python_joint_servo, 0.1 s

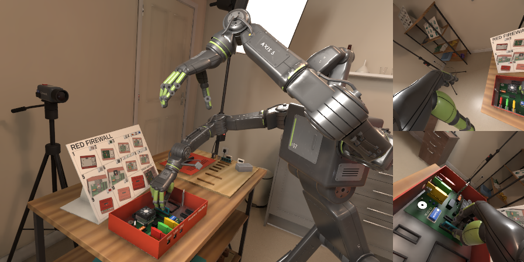R joints 71 34 -91 77 77 -35 0, 589 -97 46, 5 6 -100, 70 71 7, 0, tips 16 41 124, 26 54 125, 8 54 124, -10 43 56, -22 41 52. L joints 111 23 -69 72 71 -99 45, 578 120 478, 0 0 -100, -100 0 0, 96, tips 15 12 123, 21 -106 124, 4 -106 125, -13 -107 122, -28 -104 102. Torso joints 442. Base. Camera 708 723 568, -25 -93 -25, -97 23 11
right.servo_j([1.240, 0.587, -1.580, 1.346, 1.339, -0.602, 0.004])
right.gripper.move(0.000)
right.move_thumb(0.016, 0.041, 0.124)
right.move_index(0.026, 0.054, 0.125)
right.move_middle(0.008, 0.054, 0.124)
right.move_ring(-0.010, 0.043, 0.056)
right.move_little(-0.022, 0.041, 0.052)
left.servo_j([1.937, 0.407, -1.211, 1.261, 1.246, -1.719, 0.784])
left.gripper.move(0.096)
left.move_thumb(0.015, 0.012, 0.123)
left.move_index(0.021, -0.106, 0.124)
left.move_middle(0.004, -0.106, 0.125)
left.move_ring(-0.013, -0.107, 0.122)
left.move_little(-0.028, -0.104, 0.102)
torso.move(0.442)
base.move(0.000, 0.000, 0.000)

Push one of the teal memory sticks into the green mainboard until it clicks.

right.servo_j([1.232, 0.576, -1.583, 1.328, 1.345, -0.603, -0.016])
right.move_thumb(0.020, 0.077, 0.104)
right.move_index(0.019, 0.037, 0.116)
right.move_middle(0.004, 0.037, 0.114)
right.move_little(-0.022, 0.042, 0.051)
left.servo_j([1.936, 0.406, -1.211, 1.259, 1.246, -1.718, 0.782])
